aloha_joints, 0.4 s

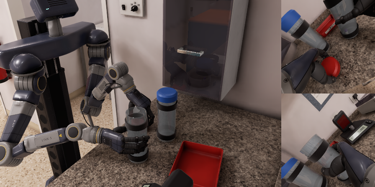R joints 67 46 -84 108 14 -22 119, 588 -139 106, 54 84 -6, 84 -54 3, 56, tips 15 13 124, 20 87 127, 4 81 125, -13 85 122, -28 87 109. L joints -61 49 37 104 -43 -101 0, 480 7 33, 1 0 -100, -100 2 -1, 71, tips 15 -5 125, 24 -90 125, 6 -91 125, -10 -40 62, -21 -39 56. Torso joints 494. Camera 1027 -745 676, -51 71 -48, 82 57 -3
[-1.070, 0.859, 0.638, 1.813, -0.743, -1.760, 0.001, 0.74, 0.015, -0.005, 0.125, 0.024, -0.090, 0.125, 0.006, -0.091, 0.125, -0.010, -0.040, 0.062, -0.021, -0.039, 0.056, 1.166, 0.806, -1.467, 1.884, 0.240, -0.383, 2.085, 0.58, 0.015, 0.013, 0.124, 0.020, 0.087, 0.127, 0.004, 0.081, 0.125, -0.013, 0.085, 0.122, -0.028, 0.087, 0.109, 0.494]

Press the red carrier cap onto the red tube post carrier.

[-1.068, 1.161, 0.606, 1.694, -0.904, -1.850, -0.140, 0.58, 0.018, -0.047, 0.116, 0.023, -0.069, 0.125, 0.005, -0.070, 0.121, -0.010, -0.040, 0.058, -0.021, -0.040, 0.054, 1.168, 0.805, -1.469, 1.884, 0.240, -0.383, 2.085, 0.43, 0.014, 0.047, 0.116, 0.021, 0.082, 0.128, 0.004, 0.063, 0.121, -0.013, 0.079, 0.121, -0.027, 0.083, 0.110, 0.495]
